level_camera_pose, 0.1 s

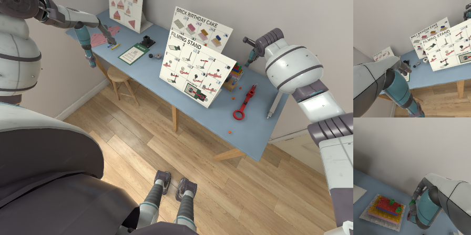R 476 565 647, -2 100 7, 66 -4 75, 2, tips 24 42 133, 27 72 135, 9 56 79. L -306 332 449, 0 100 0, -31 0 -95, 119, tips 21 14 152, 30 -130 154, 6 -130 154. Base. Camera 679, 0 91 41, 100 0 0
R619641412498600507566496575002t500500500i500500500m500500500 L424583362500600500469500405119t500500500i500500500m500500500 B500500500

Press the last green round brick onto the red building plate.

R611642416496600507553496585000t501508497i501492497m500499500
